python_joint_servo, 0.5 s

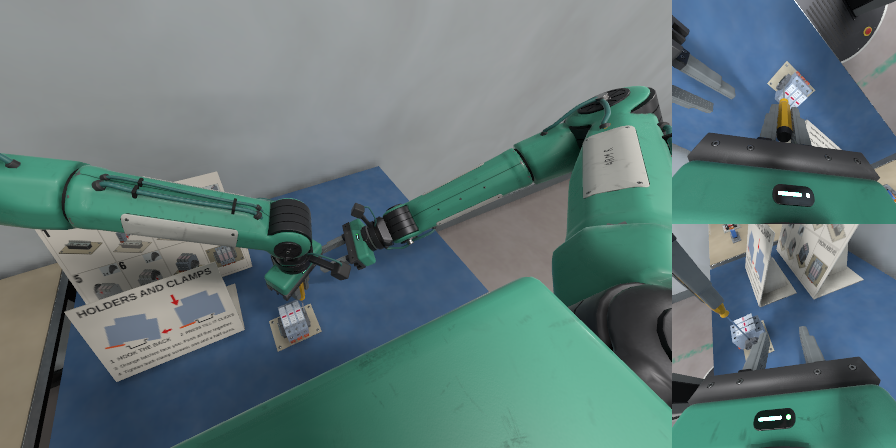R joints 94 58 -138 119 -145 -10 -152, 465 -150 152, 22 83 -50, 97 -26 -1, 44. L joints 98 5 -111 114 88 -70 -39, 388 -63 198, 1 2 -100, -55 83 1, 17. Torso joints 737. Base. Camera 125 -33 723, 58 -25 -77, -40 -92 0
right.servo_j([1.637, 1.004, -2.401, 2.078, -2.527, -0.173, -2.649])
right.gripper.move(0.044)
left.servo_j([1.707, 0.091, -1.938, 1.993, 1.541, -1.214, -0.672])
left.gripper.move(0.017)
torso.move(0.737)
base.move(0.000, 0.000, 0.000)

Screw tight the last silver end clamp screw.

right.servo_j([1.636, 1.004, -2.401, 2.077, -2.527, -0.174, -2.649])
left.servo_j([1.708, 0.095, -1.951, 1.999, 1.531, -1.197, -1.245])
left.gripper.move(0.000)
